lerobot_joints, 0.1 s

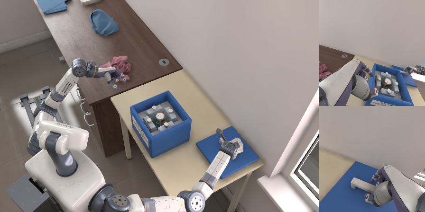R joints 57 30 -40 50 50 -50 35, 782 -317 77, 15 38 -91, 93 -36 0, 20, tips 15 22 124, 15 71 126, 6 43 74, -10 40 66, -22 39 60. L joints 43 51 -8 110 79 -77 56, 559 242 361, 7 -77 -64, -100 -10 0, 20, tips 15 -22 124, 15 -71 125, 6 -43 74, -10 -41 66, -21 -39 59. Torso joints 636. Base. Camera -168 -654 1557, 48 42 -77, 65 -76 -1
{"right_j1.pos": 57.2, "right_j2.pos": 30.1, "right_j3.pos": -40.4, "right_j4.pos": 49.8, "right_j5.pos": 50.0, "right_j6.pos": -49.7, "right_j7.pos": 34.5, "right_grip.pos": 21, "right_thumb_x.pos": 15.5, "right_thumb_y.pos": 22.1, "right_thumb_z.pos": 124.4, "right_index_x.pos": 15.5, "right_index_y.pos": 71.0, "right_index_z.pos": 125.6, "right_middle_x.pos": 6.4, "right_middle_y.pos": 43.5, "right_middle_z.pos": 74.3, "right_ring_x.pos": -9.7, "right_ring_y.pos": 40.4, "right_ring_z.pos": 65.9, "right_little_x.pos": -21.6, "right_little_y.pos": 39.3, "right_little_z.pos": 59.7, "left_j1.pos": 42.7, "left_j2.pos": 50.6, "left_j3.pos": -7.7, "left_j4.pos": 109.8, "left_j5.pos": 79.5, "left_j6.pos": -77.3, "left_j7.pos": 56.0, "left_grip.pos": 21, "left_thumb_x.pos": 14.9, "left_thumb_y.pos": -22.3, "left_thumb_z.pos": 124.3, "left_index_x.pos": 15.3, "left_index_y.pos": -70.9, "left_index_z.pos": 125.1, "left_middle_x.pos": 6.3, "left_middle_y.pos": -43.4, "left_middle_z.pos": 73.7, "left_ring_x.pos": -10.3, "left_ring_y.pos": -40.6, "left_ring_z.pos": 65.8, "left_little_x.pos": -21.4, "left_little_y.pos": -38.8, "left_little_z.pos": 59.5, "t1.pos": 635.6, "forward.pos": 0.0, "left.pos": 0.0, "turn_left.pos": 0.0}

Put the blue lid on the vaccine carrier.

{"right_j1.pos": 57.0, "right_j2.pos": 29.8, "right_j3.pos": -40.4, "right_j4.pos": 49.3, "right_j5.pos": 49.8, "right_j6.pos": -49.2, "right_j7.pos": 34.5, "right_grip.pos": 15, "right_thumb_x.pos": 15.5, "right_thumb_y.pos": 26.1, "right_thumb_z.pos": 124.4, "right_index_x.pos": 15.5, "right_index_y.pos": 66.0, "right_index_z.pos": 125.6, "right_middle_x.pos": 6.4, "right_middle_y.pos": 43.5, "right_middle_z.pos": 74.4, "right_ring_x.pos": -9.8, "right_ring_y.pos": 40.5, "right_ring_z.pos": 65.1, "right_little_x.pos": -21.4, "right_little_y.pos": 39.3, "right_little_z.pos": 59.8, "left_j1.pos": 42.7, "left_j2.pos": 50.6, "left_j3.pos": -7.7, "left_j4.pos": 109.7, "left_j5.pos": 79.5, "left_j6.pos": -77.2, "left_j7.pos": 55.9, "left_grip.pos": 20, "left_thumb_x.pos": 15.6, "left_thumb_y.pos": -22.6, "left_thumb_z.pos": 124.2, "left_index_x.pos": 15.2, "left_index_y.pos": -70.5, "left_index_z.pos": 125.1, "left_middle_x.pos": 6.2, "left_middle_y.pos": -43.5, "left_middle_z.pos": 73.9, "left_ring_x.pos": -10.4, "left_ring_y.pos": -40.6, "left_ring_z.pos": 65.2, "left_little_x.pos": -21.1, "left_little_y.pos": -39.4, "left_little_z.pos": 58.9, "t1.pos": 635.6, "forward.pos": 0.1, "left.pos": 0.2, "turn_left.pos": 0.0}
